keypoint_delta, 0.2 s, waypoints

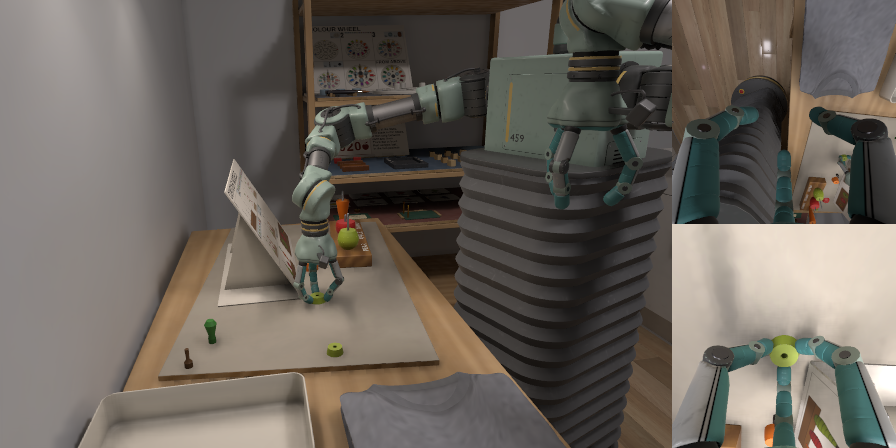R -55 480 976, -1 100 0, -96 0 29, 29, tips 0 -22 146, 20 12 146, -19 11 145. L 329 165 632, 0 100 0, -77 0 -64, 66, tips 0 41 146, 36 -21 146, -35 -20 146. Base. Camera 1306, -1 30 95, 100 3 0

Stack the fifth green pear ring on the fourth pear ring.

R500496500486500504515500495t500520490i475485485m524486486 L500500500496500497503500503t500500500i500500500m500500500 B500500500
